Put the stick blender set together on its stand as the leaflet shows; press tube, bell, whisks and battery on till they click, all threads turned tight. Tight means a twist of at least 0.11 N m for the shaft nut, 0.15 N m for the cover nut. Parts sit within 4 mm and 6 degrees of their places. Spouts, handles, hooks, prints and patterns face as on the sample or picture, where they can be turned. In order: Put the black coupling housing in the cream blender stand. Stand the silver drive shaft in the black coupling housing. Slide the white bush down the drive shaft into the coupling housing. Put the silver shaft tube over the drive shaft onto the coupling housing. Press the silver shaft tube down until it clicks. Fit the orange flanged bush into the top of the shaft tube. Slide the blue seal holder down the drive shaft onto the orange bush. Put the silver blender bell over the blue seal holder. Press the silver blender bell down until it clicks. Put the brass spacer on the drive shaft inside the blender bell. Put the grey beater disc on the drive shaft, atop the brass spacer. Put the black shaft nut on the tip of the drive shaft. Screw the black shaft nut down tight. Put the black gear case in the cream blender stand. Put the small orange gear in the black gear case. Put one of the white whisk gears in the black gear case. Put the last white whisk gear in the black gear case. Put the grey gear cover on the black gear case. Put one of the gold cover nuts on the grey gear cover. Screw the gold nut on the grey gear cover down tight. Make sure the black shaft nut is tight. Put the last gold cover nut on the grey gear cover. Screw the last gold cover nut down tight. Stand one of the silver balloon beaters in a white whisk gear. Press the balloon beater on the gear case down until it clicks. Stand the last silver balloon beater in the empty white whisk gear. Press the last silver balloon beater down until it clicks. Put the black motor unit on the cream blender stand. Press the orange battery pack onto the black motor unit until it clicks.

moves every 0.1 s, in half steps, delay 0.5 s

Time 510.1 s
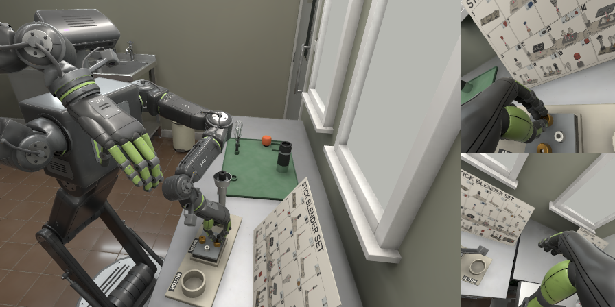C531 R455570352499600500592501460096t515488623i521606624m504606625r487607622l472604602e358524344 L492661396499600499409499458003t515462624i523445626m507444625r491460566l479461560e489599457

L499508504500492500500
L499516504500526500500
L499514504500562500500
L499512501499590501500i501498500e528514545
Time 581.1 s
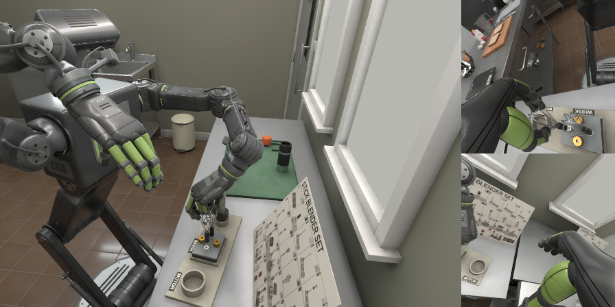C531 R455570352499600500592501460096t515488623i521606624m504606625r487607622l472604602e357524344 L484631392499600500595501532030t515476624i523433625m507429625r490457556l478458551e495578469

L499508504
L499508504
Lt499492499
hold
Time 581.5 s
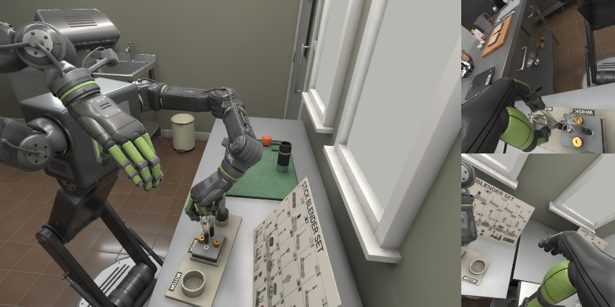C531 R455570352499600500592501460096t515488623i521606624m504606625r487607622l472604602e357524344 L483633392499600500595501532030t515476624i523433625m507429625r490457556l478458551e495580469

hold
L500498503
L499494501
L499490501
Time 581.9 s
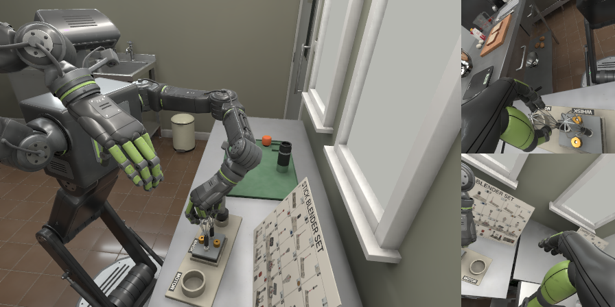C531 R455570352499600500592501460096t515488623i521606624m504606625r487607622l472604602e357524344 L483635392499600500595501532030t517475624i523432625m506429625r490457556l478458551e496581469

L497488503
L497490503
hold
Lt498492498
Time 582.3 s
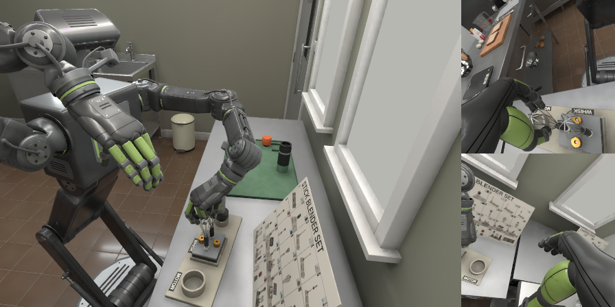C531 R455570352499600500592501460096t515488623i521606624m504606625r487607622l472604602e357524344 L483635392499600500595501532030t516476624i523432625m506429625r490457556l478458551e496581469

hold
hold
L501500504
L501502504
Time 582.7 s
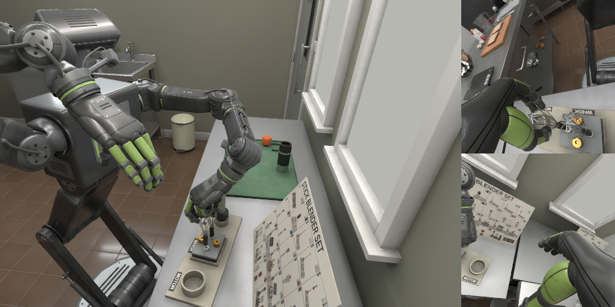C531 R455570352499600500592501460096t515488623i521606624m504606625r487607622l472604602e357524344 L483634392499600500595501532030t516476624i523432625m506429625r490457556l478458551e496580469

L501506504
L500508503
L500508503
L500508503
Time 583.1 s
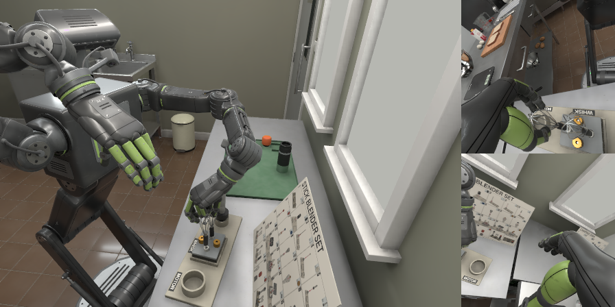C531 R455570352499600500592501460096t515488623i521606624m504606625r487607622l472604602e357524344 L483634392499600500595501532030t515476624i523433625m506429625r490457556l478458551e496580469

hold
hold
hold
L499506504t501485496i500504499m500509497r500500501l501501501
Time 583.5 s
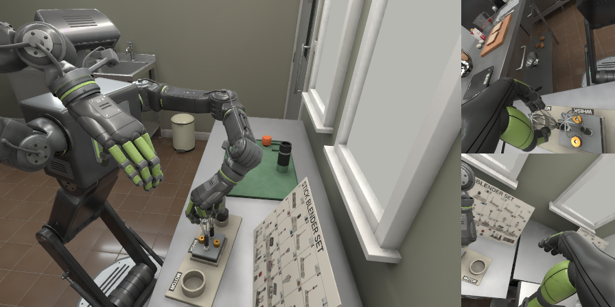C531 R455570352499600500592501460096t515488623i521606624m504606625r487607622l472604602e357524344 L484635392499600500595501532030t514476624i523433625m506429625r490457556l478458551e496581469

L500508506t502477493i499508498m500513496
Lt502476493i499508498m500514496
Li499509498m500515495r500500499
Li499508498l500500499
hold
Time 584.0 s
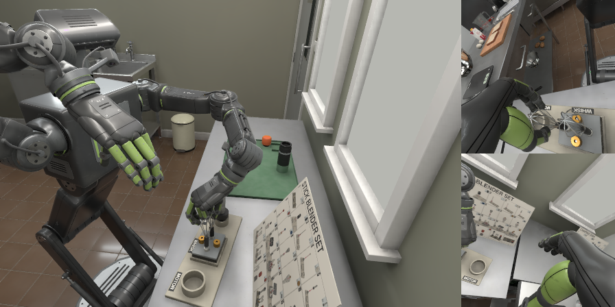C531 R455570352499600500592501460096t515488623i521606624m504606625r487607622l472604602e357524344 L484636392499600500595501532029t514475624i524433625m506429625r490457556l478458551e496581469

Lt501482495i499506498m499512496
Lt500494499i500502500m500504499l500500501
Lt500501500i500499500m500499500r500500501
Lt500503500i500497500m500497500
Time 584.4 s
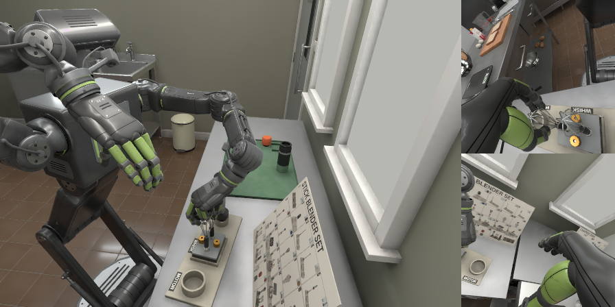C531 R455570352499600500592501460096t515488623i521606624m504606625r487607622l472604602e357524344 L484636392499600500595501532028t515474624i524434625m507429625r490457556l478459551e496582469

Lt500505500i500495500m500495500
Lt500511500i500486500m500489500r500500503l501502502
Li500489500m500493500r500500504l500501503
Lt501506500m500497500r500501504l501502504
Lr500502506l501501505
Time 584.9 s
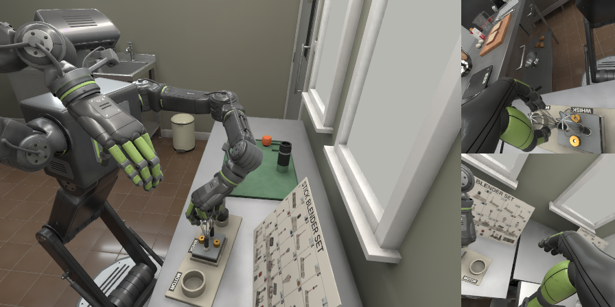C531 R455570352499600500592501460096t515488623i521606624m504606625r487607622l472604602e357524344 L484637392499600500595501532032t514477624i524433625m507427625r490457557l478459552e496582469

Lr500503504
Lr500502503l500500503
L500486503r500500502
L499474501e499482496
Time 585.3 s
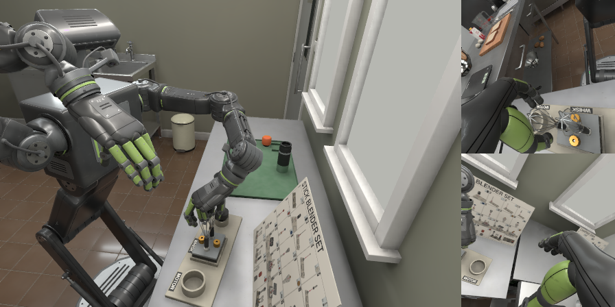C531 R455570352499600500592501460096t515488623i521606624m504606625r487607622l472604602e357524344 L484637392499600500595501532052t514487624i524420625m507419625r490458560l478460555e496582469

L499466501e497476500
L499464501
L497468503
L499474501
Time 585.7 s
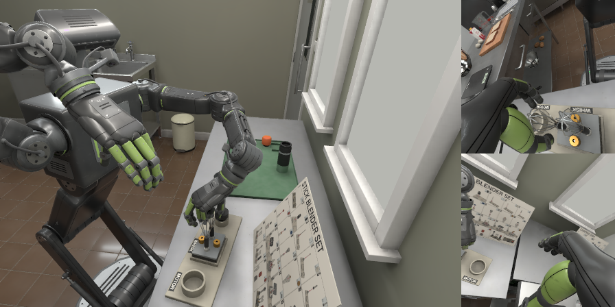C531 R455570352499600500592501460096t515488623i521606624m504606625r487607622l472604602e357524344 L484636392499600500595501532052t515487624i524420625m507420625r490460565l479461559e496582469

L500486503
hold
L497498503
Lt500494500i500506500m500506500
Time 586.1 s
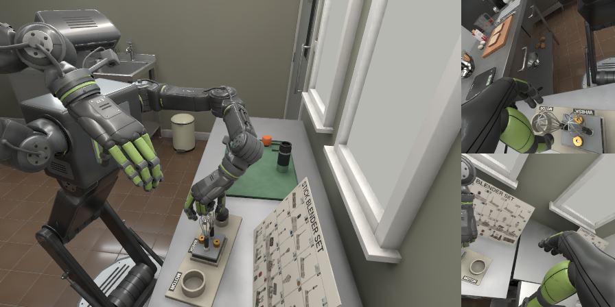C531 R455570352499600500592501460096t515488623i521606624m504606625r487607622l472604602e357525344 L484629392499600500595501532052t515487624i524420625m507420625r490460566l479461559e495577469

Lt500488500i500512500m500512500
Lt500488500i500512500m500512500
Lt500490500i500511500m500512500
Lt500491500i500511500m500512500
Lt500491500i500506500m500505500
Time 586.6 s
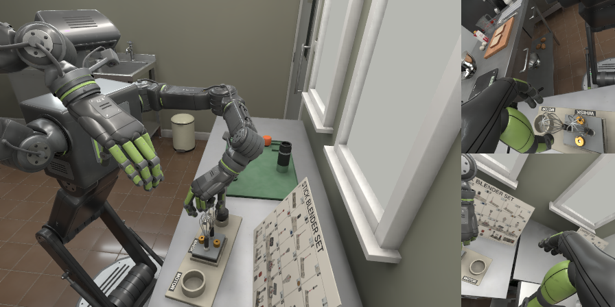C531 R455570352499600500592501460096t515488623i521606624m504606625r487607622l472604602e357524344 L484628392499600500595501532052t515487624i524420625m507420625r490460566l479461559e495577469

Lt500492500i500504500m500505500
Lt500497500i500503500
Lt500501500i499500500m500501500
Lt500494498i499504499m500504498r500500499l500500499
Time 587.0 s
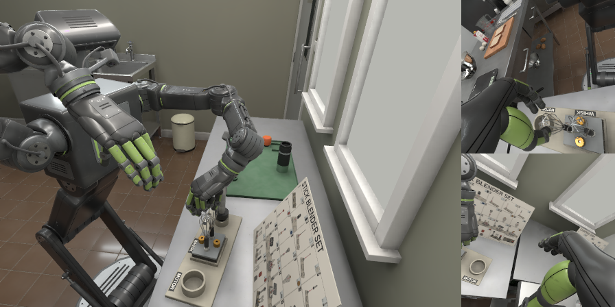C531 R455570352499600500592501460096t515488623i521606624m504606625r487607622l472604602e357524344 L484628392499600500595501532024t515474624i524435625m507435625r490460566l479461559e495577469

Lt499500500i499500500m500501500r499500500l500500501
Lt500492498i500504499m499504499r500500499l500500499
Lt502486495i499507498m499507497r500500497l501500498
Lt502480492i499510496m499509495
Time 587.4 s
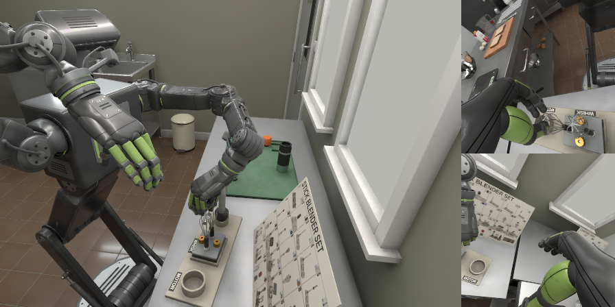C531 R455570352499600500592501460096t515488623i521606624m504606625r487607622l472604602e357524344 L484628392499600500595501532010t515466624i524441625m507441625r490460566l479461559e495577469

Lt499506502i501497501m501496501r500500501l500500501
L499498501t499510504m501494503l500500502
L499506493i500496502
L499512484r500500501
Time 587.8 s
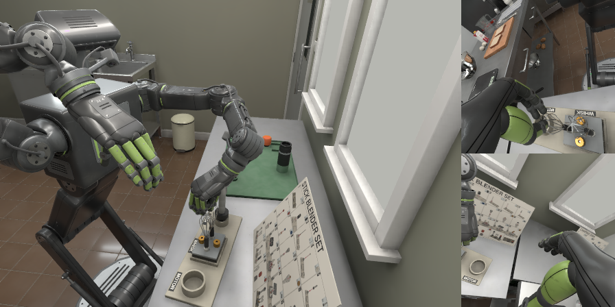C531 R455570352499600500592501460096t515488623i521606624m504606625r487607622l472604602e357524344 L484628392499600500595501532003t515462623i523443624m506444624r490460565l478461559e495577469

L499514490
L499512501
L500512514
L500514520
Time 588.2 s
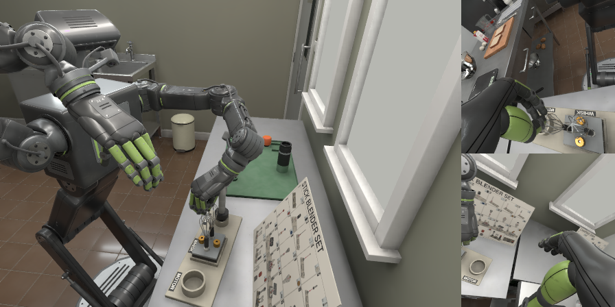C531 R455570352499600500592501460096t515488623i521606624m504606625r487607622l472604602e357524344 L484628392499600500595501532004t515462624i524443625m506443625r490460565l479461559e495577468

L501520516
L501526510t501503501
L501534507
L500534506t502504501e501514499
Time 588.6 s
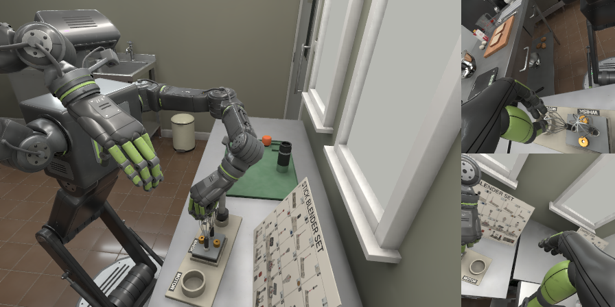C531 R455570352499600500592501460096t515488623i521606624m504606625r487607622l472604602e357524344 L484630390499600500595501532006t514463624i524442626m507442625r490460566l479461559e495578467

L500542506m499501500e500514500
L500548506
L501550507t502505502m499502499
Lt502501501i500503499m500503499
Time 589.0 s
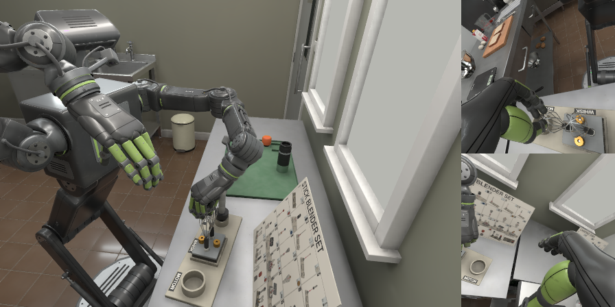C531 R455569352499600500592501460096t515488623i521606624m504606625r487607622l472604602e358524344 L484631392499600500595501532006t514463624i524442626m507441626r490460566l479461559e495579469

Lt502497500i499505499m500505498r500500498l500500499
Lr500500497l500500498
L503546506i499504499m500505498r500500498
L503536506t502501501i500500499m500502499
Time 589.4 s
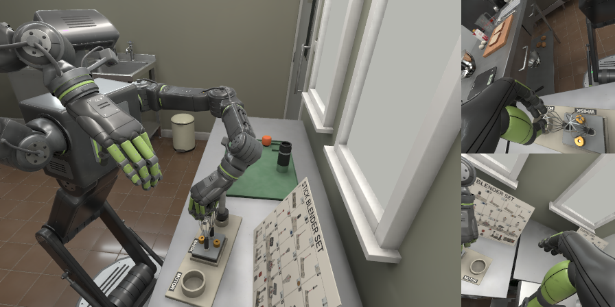C531 R454569352499600500592500460096t515488623i521606624m504606625r487607622l472604602e358525344 L484632392500600499594501533007t514462623i524441626m506440626r490460566l479461559e495579469

L501524504t502508501i500493499m500496499r500500502l500500501
L501510504t501513502i500489500m501492500l500500502
L501496504t501515502i500489500m501491500
L500478506t501515502i500494500m500494500r500500501
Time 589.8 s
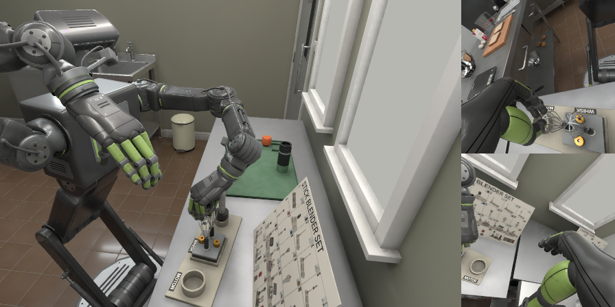C531 R454569352499600500592500460096t515488623i521606624m504606625r487607622l472604602e358525344 L484632392500600499594500533006t514462622i523442626m506440626r490460564l479461558e495579469

L501464507500498500500t501513501i500496500m500496500
L514460517500492500500t501517500i500486500m500486500
L531466528500486500500t500518500i500480500m500480500e506476531
L557480545499474501500t500513500
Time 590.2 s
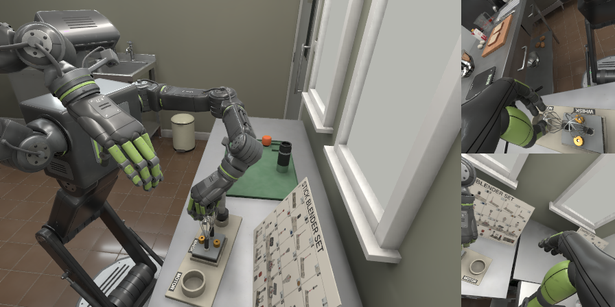C531 R455570352499600500592501460096t515488623i521606624m504606625r487607622l472604602e358525344 L484631392499600500595501532023t514471623i524432625m507433625r490460565l478461559e495579469

L575494558499466501500
L582506565500464500500
L579504565500464500500e507500566
L577502568500464500500e504496564
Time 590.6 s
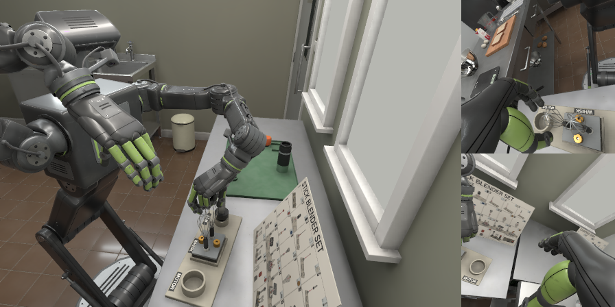C531 R455569352499600500592501460096t515488623i521606624m504606625r487607622l472604602e357524345 L488625395499600501593500538057t515490624i524418626m507419625r490460566l478461559e496575473

L575502569500464500500
L572506572501464499500
L571506573501464499500
L570504575500464500500e493504558
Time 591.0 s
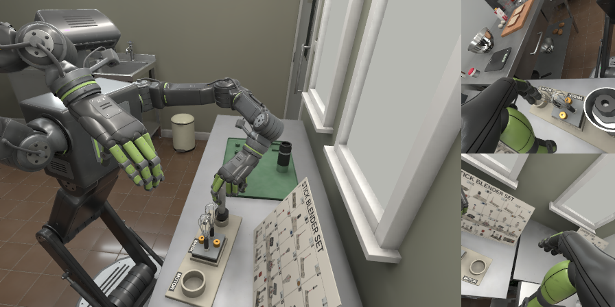C531 R455570352499600500592501460096t515488623i521606624m504606625r487607622l472604602e357524344 L505625407498600500579501561071t515497624i524410625m506410625r490460566l478461559e499575488

L567504578500464500500e492498554
L562504582500464500500e489502557
L558504583500464500500e486506557
L555504583500464497500e487504552
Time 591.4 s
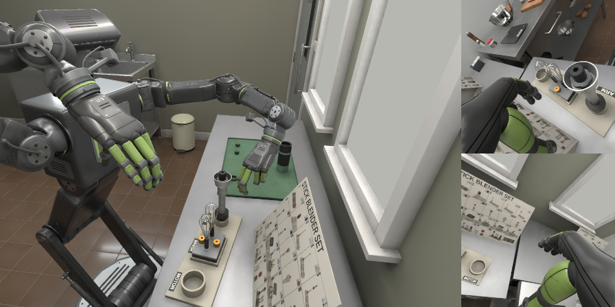C531 R455569352499600500592501460096t515488623i521606624m504606625r487607622l472604602e357524344 L522626422499600501560500580071t515497624i524410625m506410625r490460566l478461559e499576502

L553504586501464499500e485504550
L550502589500464500500e482498547
L547502592500462500500
L541500592500464500500
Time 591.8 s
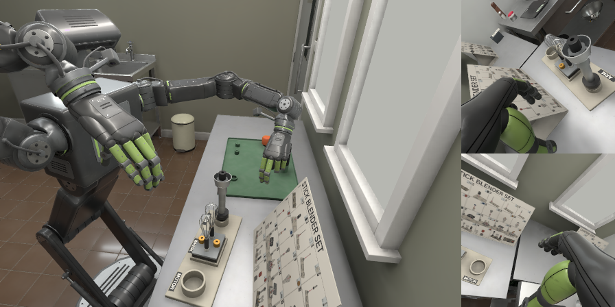C531 R455569352499600500592501460096t515488623i521606624m504606625r487607622l472604602e357524344 L536627440498600500535501594071t515497624i524410625m506410625r490460566l478461559e497576514

L538502595500464500500
L536506595501464499500
L533504595501464499500e476500541
L529502596500464500500e476498538
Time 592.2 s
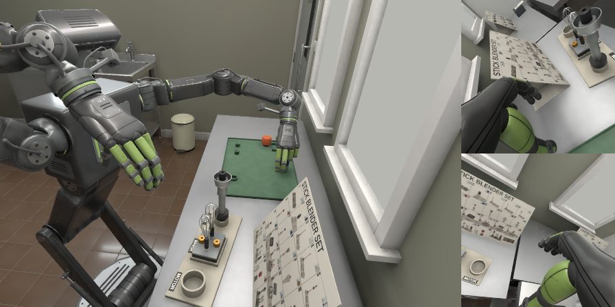C531 R455570352499600500592501460096t515488623i521606624m504606625r487607622l472604602e357525344 L548629459498600500508500600071t515497624i524410625m506410625r490460566l478461559e493577525

L526502596500464500500e476500535
L523506599500464500500e475504534
L523506599501464499500
L517510593501466499500
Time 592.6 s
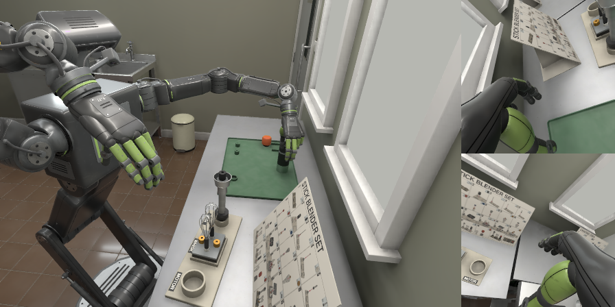C531 R455569352499600500592501460096t515488623i521606624m504606625r487607622l472604602e357524344 L557630480498600500480500598071t515497624i524410625m506410625r490460566l478461559e488578535

L513510581500468500500
L509512562500476500500
L504512538500484500500
L501506518
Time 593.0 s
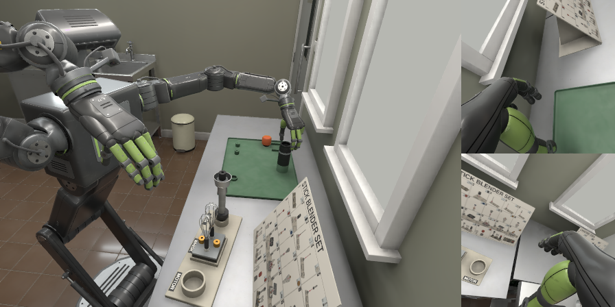C531 R455569352499600500592501460096t515488623i521606624m504606625r487607622l472604602e357524344 L563631501499600499454500589071t515497624i524410625m506410625r490460566l478461559e483579543

L499500504501498499500
hold
hold
hold
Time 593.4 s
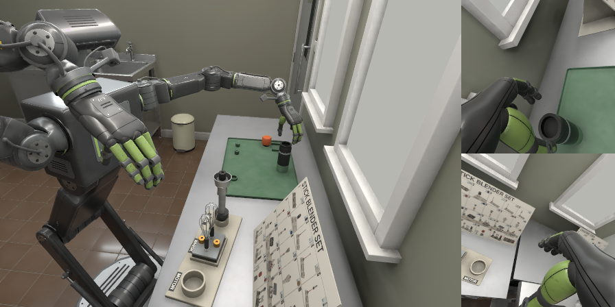C531 R455569353499600500592501460096t515488623i521606624m504606625r487607622l472604602e358524344 L566635516499600499438500578071t515497624i524410625m506410625r490460566l478461559e480581546

hold
L496496496
L496496493
hold
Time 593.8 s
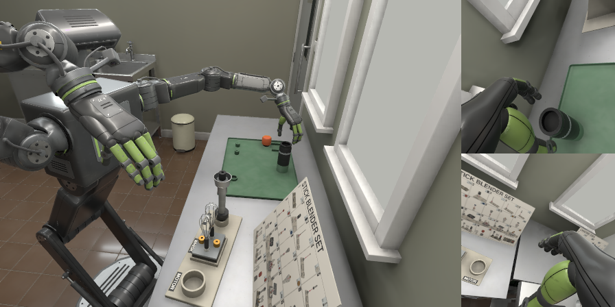C531 R455569352499600500592501460096t515488623i521606624m504606625r487607622l472604602e358524344 L566635516499600499437500578071t515497624i524410625m506410625r490460566l478461559e479581547

hold
hold
L497510500
L497524500501500501500
L497528500
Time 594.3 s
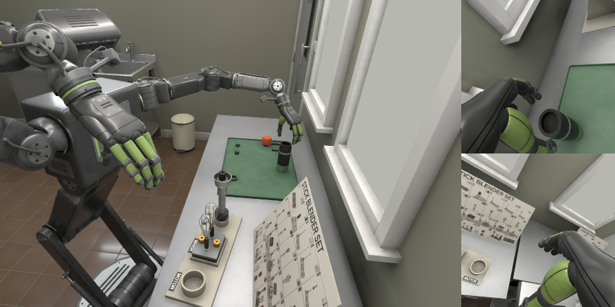C531 R455569352499600500592501460096t515488623i521606624m504606625r487607622l472604602e358524344 L565635516499600499437500578071t515497624i524410625m506410625r490460566l478461559e479581547

L497528500
L497526500
L497522500
L497518500
L496514499
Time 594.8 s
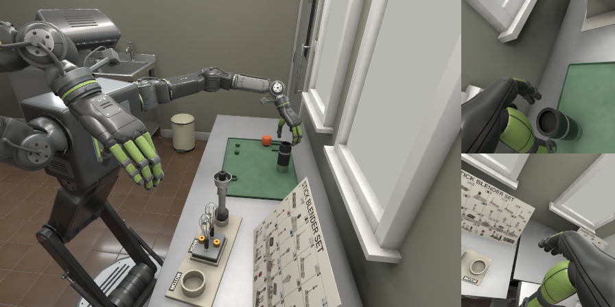C531 R455569352499600500592501460096t515488623i521606624m504606625r487607622l472604602e358524344 L565639516498600500437499578071t515497624i524410625m506410625r490460566l478461559e480582546

L497506497
hold
hold
L497496500t500494500i500507500m500506500
